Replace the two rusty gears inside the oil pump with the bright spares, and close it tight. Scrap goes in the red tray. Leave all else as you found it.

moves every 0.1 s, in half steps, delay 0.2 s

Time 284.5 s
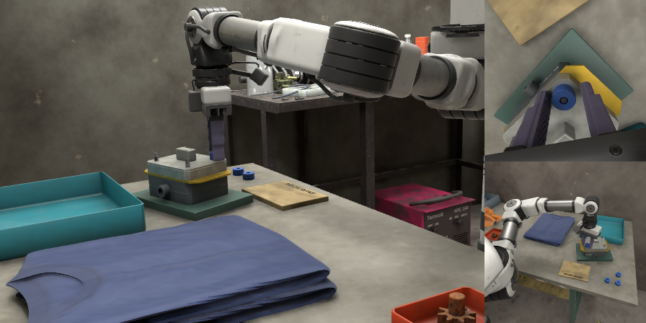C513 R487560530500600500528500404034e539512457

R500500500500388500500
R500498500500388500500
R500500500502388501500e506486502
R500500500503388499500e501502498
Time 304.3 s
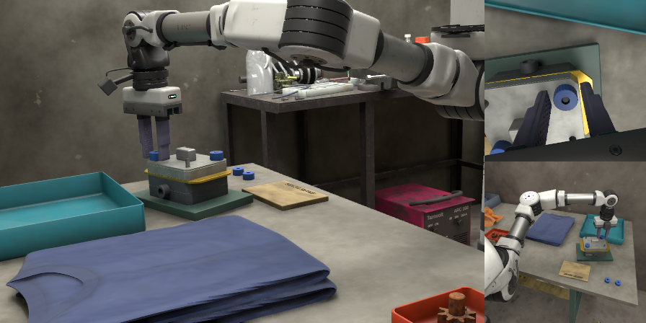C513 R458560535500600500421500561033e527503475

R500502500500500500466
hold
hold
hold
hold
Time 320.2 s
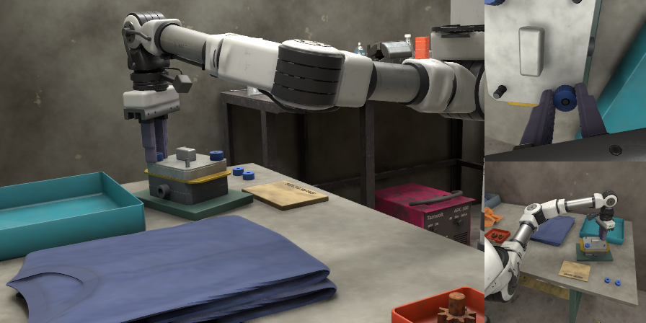C513 R459560535500600500454500411024e523519474

hold
R500496500
R500478500
R504460505500494500500
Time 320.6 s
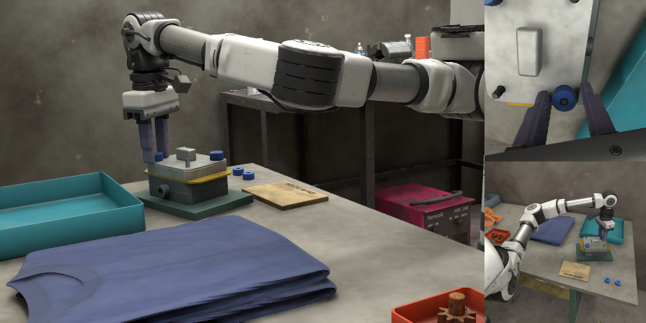C513 R459560535500600500453500412034e523519474

R528452527500464500500
R552456549500432500503
R571472564500416500500
R578490571500414500500
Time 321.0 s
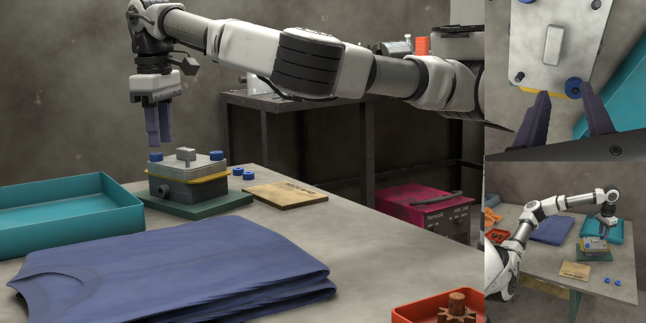C513 R462552539500600500470500405034e523515475

R581500575501412498500
R579500576501412498500e501464517
R581502577503412499500
R582506576503412499500
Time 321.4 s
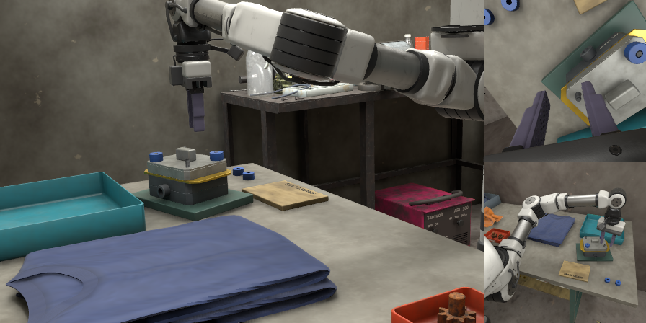C513 R479550553500600500533500406037e524508476

R577522570501410498500
R566544563501410498500e483502530
R546572543501412498500e478528519
R523590524504416498500
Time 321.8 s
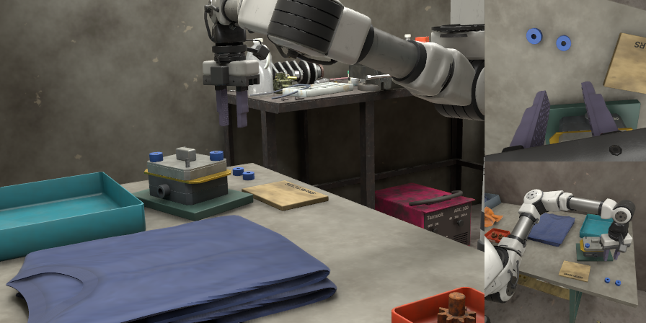C513 R496553569499600499584500446037e524500482

R508584510503430499500
R503564502500448500500
R500534500500470500500
R498512499
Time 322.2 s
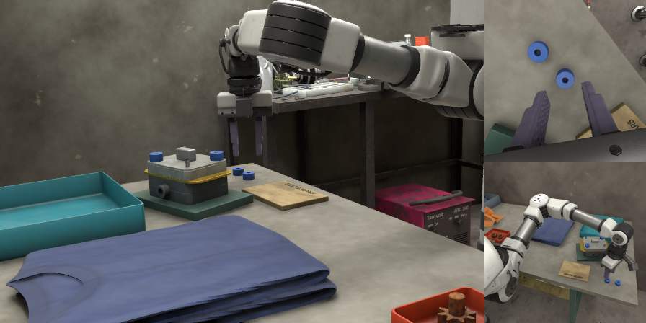C513 R501570574500600500600500499037e520505485

hold
hold
R500514500
R500532500
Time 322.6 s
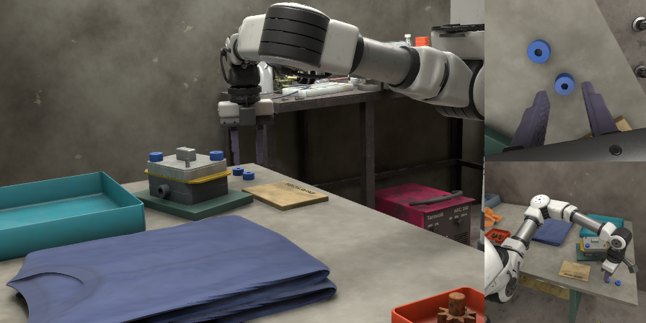C513 R501573573500600500600500507037e520506485

R500538500
R498534499
R500520500
hold
